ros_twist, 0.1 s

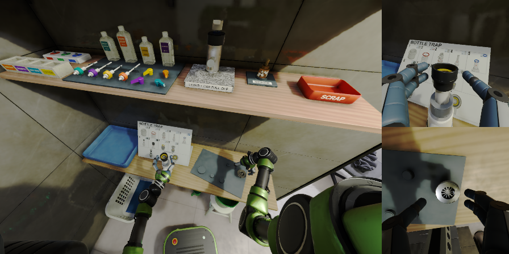R 451 -405 86, -1 -1 -100, -41 -91 2, 73, tips 0 -46 145, 12 44 146, -12 44 147. L 534 116 209, 100 -4 7, -4 -100 0, 65, tips 0 42 145, 12 -41 146, -12 -40 146. Base. Camera 112 -10 934, 68 -7 -73, -11 -99 0

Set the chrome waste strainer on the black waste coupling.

right_twist: {linear: {x: -0.001, y: 0.001, z: -0.006}, angular: {x: 0.00, y: 0.00, z: 0.00}}
right_gripper: {position: 0.073}
right_thumb: {thumb_x: 0.000, thumb_y: 0.000, thumb_z: 0.000}
right_index: {index_x: 0.000, index_y: 0.000, index_z: 0.000}
right_middle: {middle_x: 0.000, middle_y: 0.000, middle_z: 0.000}
left_twist: {linear: {x: 0.000, y: 0.000, z: 0.000}, angular: {x: 0.00, y: 0.00, z: 0.00}}
left_gripper: {position: 0.065}
left_thumb: {thumb_x: 0.000, thumb_y: 0.000, thumb_z: 0.000}
left_index: {index_x: 0.000, index_y: 0.000, index_z: 0.000}
left_middle: {middle_x: 0.000, middle_y: 0.000, middle_z: 0.000}
cmd_vel: {linear: {x: 0.000, y: 0.000}, angular: {z: 0.00}}
